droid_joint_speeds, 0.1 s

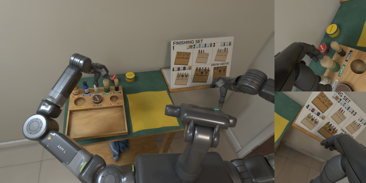R joints 6 126 33 125 105 -64 54, 423 -256 224, 0 0 -100, 100 0 0, 96, tips 15 -12 123, 21 106 124, 4 106 125, -13 107 122, -28 104 102. L joints 106 57 -74 86 90 -73 2, 601 303 145, 0 0 -100, -89 46 0, 64, tips 15 -7 125, 24 -86 125, 7 -87 126, -10 -40 66, -21 -39 59. Torso joints 166. Base. Camera -89 177 842, 66 -7 -75, -6 -100 5

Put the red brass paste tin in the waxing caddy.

[0.00, 0.00, 0.00, 0.00, 0.00, 0.00, 0.00, 0.00, 0.000, 0.000, 0.000, 0.000, 0.000, 0.000, 0.000, 0.000, 0.000, 0.000, 0.000, 0.000, 0.000, 0.000, 0.000, 0.02, -0.71, -0.03, -0.88, -0.24, 0.05, -0.02, 0.33, 0.000, 0.000, 0.000, 0.000, 0.000, 0.000, 0.005, 0.004, -0.010, 0.000, 0.000, 0.000, 0.000, 0.000, 0.000, 0.000, 0.000, 0.000, 0.00]
